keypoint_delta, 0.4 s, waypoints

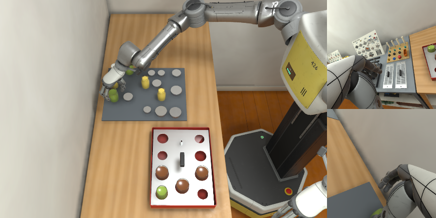R -232 1152 852, 1 100 -1, -85 0 -52, 61, tips 12 12 134, 26 90 136, 7 89 135, -11 43 71. L 377 906 245, 0 100 0, 85 0 52, 104, tips 9 10 133, 25 -112 135, 6 -113 135, -11 -113 131. Base. Camera 1268, 0 83 55, 100 0 0

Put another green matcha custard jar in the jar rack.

R479521543495500497500499507t500500500i500500500m500500500r500500500 L500500500500500500500500500 B500500500
